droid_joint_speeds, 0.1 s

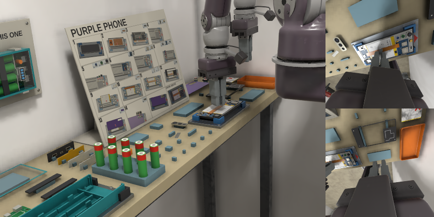R joints 12 13 31 111 0 26 -12, 370 -256 127, -1 0 -100, 0 -100 0, 12. L joints -36 32 29 98 0 21 7, 359 -30 51, 0 0 -100, -49 -87 0, 8. Torso joints 773. Base. Camera -137 954 394, 54 -78 -31, -83 -55 -7

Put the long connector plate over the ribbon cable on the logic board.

[0.00, 0.00, 0.00, 0.00, 0.00, 0.00, 0.00, 0.87, -0.20, 0.10, -0.06, -0.16, 0.13, 0.06, 0.77, 0.94, 0.000, 0.000, 0.000, 0.00]
